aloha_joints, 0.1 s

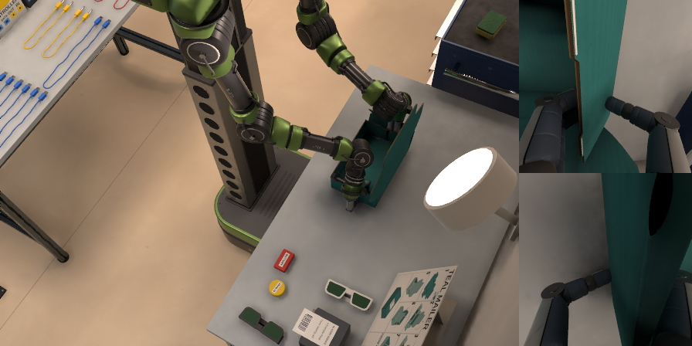R joints -23 5 66 -33 -83 -56, 451 -120 2, 9 11 -99, 2 99 11, 4, tips 0 1 127, 12 22 129, -12 22 129. L joints -22 4 81 -44 -99 -70, 465 166 94, 5 10 -99, 2 99 10, 0, tips 0 8 127, 12 -7 130, -12 -7 131. Torso joints 808. Base. Camera 821 -954 1832, -34 37 -86, 85 51 -12
[-0.379, 0.063, 1.417, -0.764, -1.721, -1.218, 0.00, 0.000, 0.008, 0.127, 0.012, -0.007, 0.130, -0.012, -0.007, 0.131, -0.397, 0.086, 1.149, -0.571, -1.451, -0.984, 0.03, 0.000, 0.001, 0.127, 0.012, 0.022, 0.129, -0.012, 0.022, 0.129, 0.808, 0.000, 0.000, 0.000]

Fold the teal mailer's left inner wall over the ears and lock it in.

[-0.452, 0.105, 1.367, -0.780, -1.781, -1.165, 0.00, 0.000, -0.007, 0.118, 0.012, 0.005, 0.122, -0.012, 0.006, 0.122, -0.401, 0.094, 1.127, -0.573, -1.445, -0.976, 0.00, 0.000, 0.006, 0.125, 0.012, 0.016, 0.128, -0.012, 0.017, 0.128, 0.807, 0.000, 0.000, 0.000]
